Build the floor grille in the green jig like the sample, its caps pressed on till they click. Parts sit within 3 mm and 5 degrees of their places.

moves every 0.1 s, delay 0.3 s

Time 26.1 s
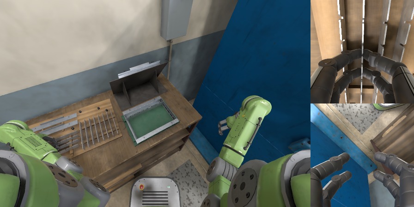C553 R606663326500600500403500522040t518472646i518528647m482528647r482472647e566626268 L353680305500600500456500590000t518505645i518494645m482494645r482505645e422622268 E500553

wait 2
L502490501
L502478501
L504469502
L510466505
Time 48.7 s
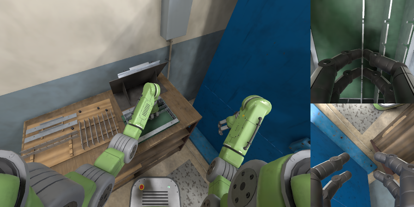C553 R605662326500600500403500522040t518472646i518528647m482528647r482472647e565625268 L497679362500600500451500587000t519508646i518492646m482493646r482508647e470625293 E500553

L501501501t500499499i500502499m500502499r500498499
L501491501t500503502i500499501m500499501r500501501
L500479501t500500501i500504499m500503499r500496499
L490474498t500494497i500512494m500512494r500487494
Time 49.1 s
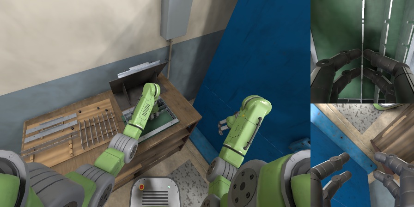C553 R605662326500600500403500522040t518472646i518528647m482528647r482472647e565625268 L496679362500600500452500587001t519509645i518491646m482491645r482509646e470625292 E500553

L476475493500500501500t500500501i500499501m500499501r500502501
L463484488501500501500r500504501
L454493485
L449499484500501501500
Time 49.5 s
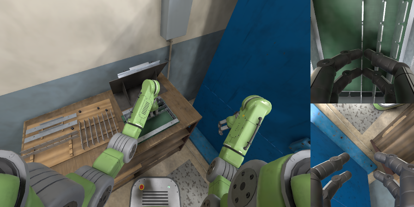C553 R605662326500600499403500522040t518472646i518528647m482528647r482472647e565625268 L493670361500600500452500587000t519508645i518495644m482494645r482506645e468623291 E500553

L448501483500501502500m500499500
L448502483500501502500i500499500
L448502483501500502500
L448502483
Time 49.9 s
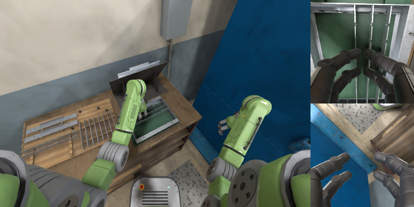C553 R605662326500600500403500522040t518472646i518528647m482528647r482472647e565625268 L473666355499600503452497588003t519510647i518491647m482491647r482510646e459625280 E500553

L448502482500501501500
L447502483500501502500
L447502483501500502500
L448502483
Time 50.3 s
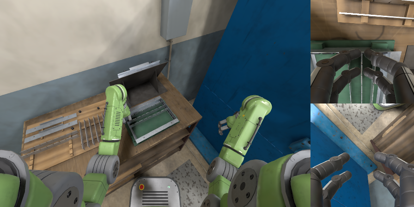C553 R606662326500600500403500522040t518472646i518528647m482528647r482472647e565625268 L450666347498600504453495588004t519510647i518490647m482490647r482510646e453627271 E500553

L448502483501501502500
L448501483
L447501482
L447501482501500502500
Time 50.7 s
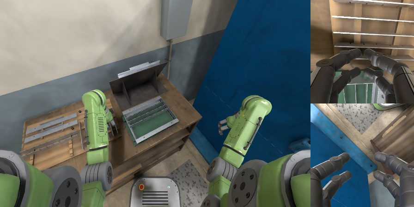C553 R606662326500600500403500522040t518472646i518528647m482528647r482472647e565625268 L427666339498600506453493588004t519510647i518490647m482490647r482510646e449627265 E500553

L448501483
L448501483501501502500
L447501483
L447501482501501501500
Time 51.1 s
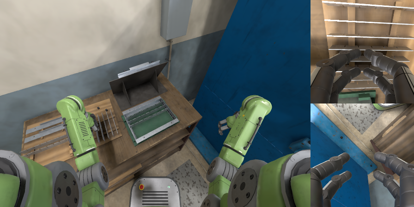C553 R606662326500600500403500522040t518472646i518528647m482528647r482472647e565625268 L404666331496600508454491588004t519510647i518490647m482490647r482510646e445626264 E500553

L447501482501500502500
L448501482501500502500
L449500483501501502500
L450501484
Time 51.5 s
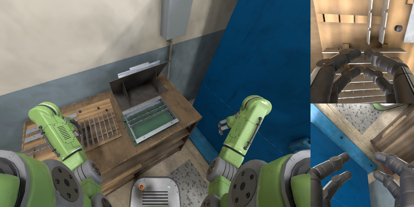C553 R606662326500600500403500522040t518472646i518528647m482528647r482472647e565625268 L381666323496599510456489589004t519510647i518490647m482490647r482510646e436625266 E500553

L454503485501500501500
L465506488
L478509492
L491507497500500502500
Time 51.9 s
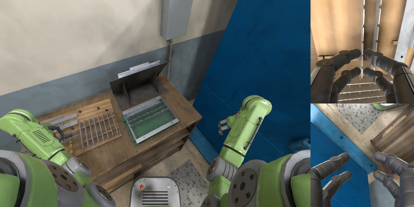C553 R606662326500600500403500522040t518472646i518528647m482528647r482472647e566625268 L356667315495599512456487589004t519510647i518490647m482490647r482510646e424622269 E500553

L498502500
hold
hold
hold
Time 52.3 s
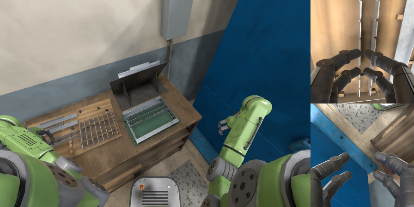C553 R606662326500600500403500522040t518472646i518528647m482528647r482472647e566625268 L350669313494599512456486589004t519510647i518490647m482490647r482510646e421622269 E500553

hold
hold
L501499501
hold
